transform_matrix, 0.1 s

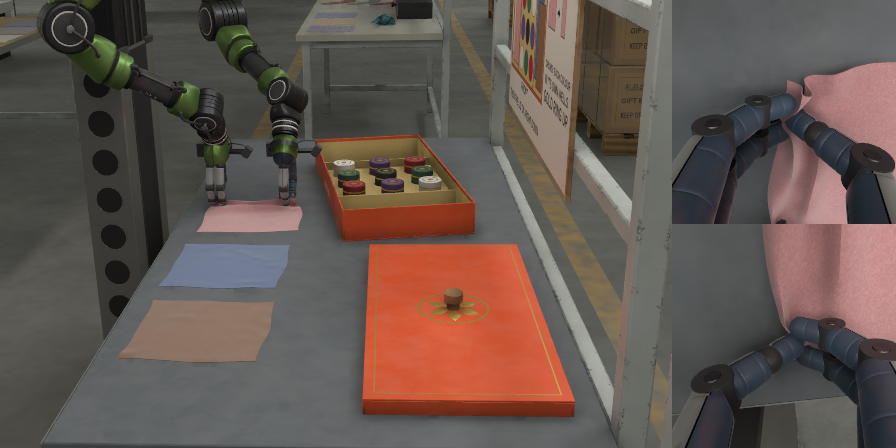R 147 -113 816, 1 -1 -100, 3 -100 1, 0, tips 0 5 141, 12 13 145, -12 16 144. L 304 -111 818, 0 1 -100, 3 -100 -1, 0, tips 0 10 145, 12 0 146, -12 -1 147. Base. Camera 672 -2089 1480, -12 93 -34, 99 12 -2
right matrix: 0.999 0.031 0.009 0.147 0.032 -0.999 -0.013 -0.113 0.009 0.013 -1.000 0.816; gripper: 0.000; thumb: 0.000 0.005 0.141; index: 0.012 0.013 0.145; middle: -0.012 0.016 0.144
left matrix: 1.000 0.029 -0.002 0.304 0.029 -1.000 0.011 -0.111 -0.002 -0.011 -1.000 0.818; gripper: 0.000; thumb: 0.000 0.010 0.145; index: 0.012 0.000 0.146; middle: -0.012 -0.001 0.147
base: 0.000 0.000 0.000

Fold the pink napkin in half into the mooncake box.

right matrix: 0.999 0.032 0.005 0.146 0.032 -0.999 -0.011 -0.113 0.005 0.011 -1.000 0.820; thumb: 0.000 0.019 0.131; index: 0.012 -0.004 0.138; middle: -0.012 0.007 0.140
left matrix: 1.000 0.028 -0.002 0.303 0.028 -1.000 0.013 -0.109 -0.002 -0.013 -1.000 0.823; thumb: 0.000 -0.016 0.131; index: 0.012 0.019 0.135; middle: -0.012 0.019 0.135
